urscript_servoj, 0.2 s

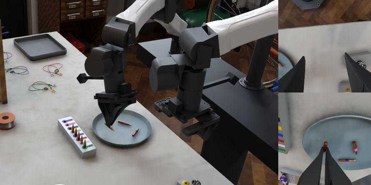R joints 30 57 48 60 69 -71, 518 -6 34, 3 43 -90, -97 -21 -13, 5. L joints 14 27 81 75 88 18, 382 197 113, -6 -2 -100, -7 100 -1, 75. Camera 973 768 686, -49 -70 -52, -85 52 11
servoj([0.5313, 1.0010, 0.8318, 1.0494, 1.2085, -1.2351]) # right
rq_move(238) # right
servoj([0.2512, 0.4762, 1.4148, 1.3044, 1.5377, 0.3192]) # left
rq_move(0) # left

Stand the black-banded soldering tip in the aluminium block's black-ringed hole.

servoj([0.4706, 0.8587, 1.0413, 1.0487, 1.1926, -1.3514]) # right
rq_move(255) # right
